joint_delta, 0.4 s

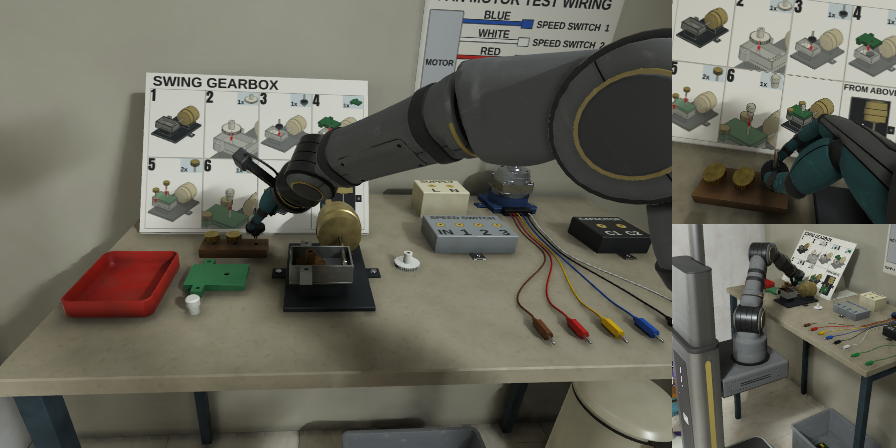R joints -46 33 -6 83 -43 17 107, 551 400 910, 20 60 -78, 96 -27 4, 8, tips 13 25 104, 13 53 105, 6 37 53. Torso joints 428. Base. Camera -33 319 1179, 90 -8 -42, -7 -100 4

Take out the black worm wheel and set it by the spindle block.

R534508540485530519461492t501505499i501494498m500500501 B500500500
